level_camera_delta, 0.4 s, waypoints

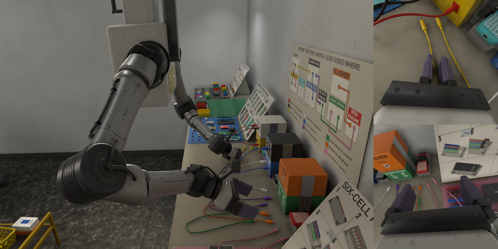R 153 503 627, 90 44 -5, -6 0 -100, 94. L 224 658 1204, 64 58 50, 61 0 -79, 15. Base. Camera 681, -2 37 93, 100 6 0

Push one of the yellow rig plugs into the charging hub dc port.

L500500500500500500485 B500500500
